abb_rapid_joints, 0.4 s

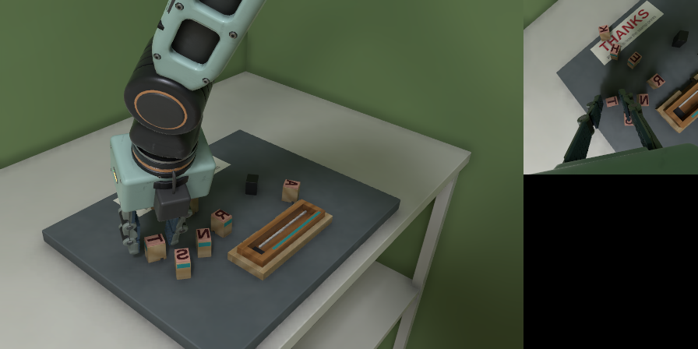R joints -18 44 -3 102 -36 13 57, 627 116 61, 42 -6 -91, -14 -99 0, 38. Torso joints 398. Camera 122 300 493, 70 -48 -54, -54 -84 6
MoveAbsJ [-17.5,44.1,-2.9,102.1,-35.9,13.3,57.3], vmax, fine, tool0;
g_MoveTo 38.2;
Set_torso [397.5];

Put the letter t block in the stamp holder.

MoveAbsJ [-17.5,44.2,-2.8,102.1,-35.9,13.2,57.2], vmax, fine, tool0;
g_MoveTo 0.3;
